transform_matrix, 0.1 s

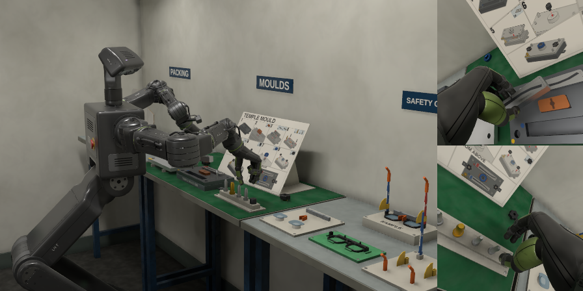R 418 -303 97, 0 0 -100, 99 13 0, 28, tips 15 25 125, 24 68 126, 6 68 125, -10 40 66, -21 39 59. L 398 122 108, 0 1 -100, -91 -41 0, 21, tips 15 -29 124, 21 -65 126, 4 -65 125, -13 -64 121, -28 -62 109. Base. Camera -385 -1927 600, 38 90 -20, 92 -39 -1
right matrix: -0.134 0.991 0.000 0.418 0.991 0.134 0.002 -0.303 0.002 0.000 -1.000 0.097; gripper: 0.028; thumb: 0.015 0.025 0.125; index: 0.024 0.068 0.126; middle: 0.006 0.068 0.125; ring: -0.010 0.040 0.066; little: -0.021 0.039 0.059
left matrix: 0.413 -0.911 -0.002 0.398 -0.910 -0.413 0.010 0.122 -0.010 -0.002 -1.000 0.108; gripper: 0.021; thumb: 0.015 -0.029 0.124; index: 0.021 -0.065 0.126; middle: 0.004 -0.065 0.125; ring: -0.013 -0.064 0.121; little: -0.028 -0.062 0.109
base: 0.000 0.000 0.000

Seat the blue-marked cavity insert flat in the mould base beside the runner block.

right matrix: -0.134 0.991 0.000 0.418 0.991 0.134 0.003 -0.304 0.003 0.001 -1.000 0.096; index: 0.023 0.068 0.126; middle: 0.006 0.068 0.126; ring: -0.010 0.040 0.067; little: -0.022 0.039 0.059
left matrix: 0.250 -0.968 -0.009 0.372 -0.968 -0.250 0.005 0.077 -0.007 0.007 -1.000 0.096; gripper: 0.006; thumb: 0.016 -0.047 0.118; index: 0.021 -0.053 0.122; middle: 0.004 -0.061 0.124; ring: -0.013 -0.062 0.121
